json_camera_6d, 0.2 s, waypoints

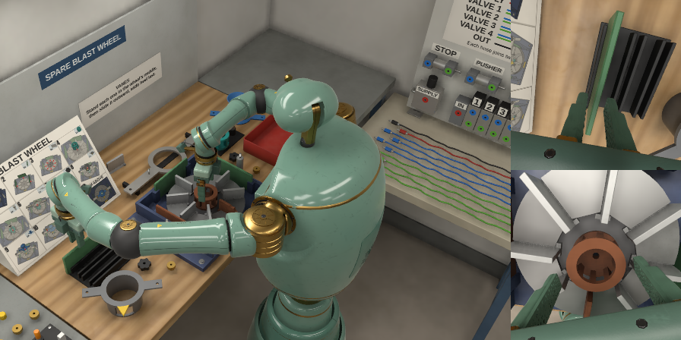R -155 55 1899, -5 73 68, 21 -66 72, 90. L -512 202 1724, -4 72 69, 82 41 -39, 22. Base. Camera 1438, 5 -73 -69
{"right": {"position": [-0.155, 0.055, 1.899], "rotation": [-0.976, -0.181, 0.117, 0.209, -0.661, 0.721], "gripper": 0.090}, "left": {"position": [-0.512, 0.202, 1.724], "rotation": [0.566, -0.551, 0.613, 0.823, 0.414, -0.389], "gripper": 0.022}, "base": [0.000, 0.000, 0.000]}

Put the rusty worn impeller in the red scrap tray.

{"right": {"position": [-0.157, 0.060, 1.905], "rotation": [-0.977, -0.180, 0.113, 0.205, -0.664, 0.719], "gripper": 0.090}, "left": {"position": [-0.512, 0.202, 1.724], "rotation": [0.564, -0.552, 0.614, 0.824, 0.413, -0.387], "gripper": 0.022}, "base": [0.000, 0.000, 0.000]}
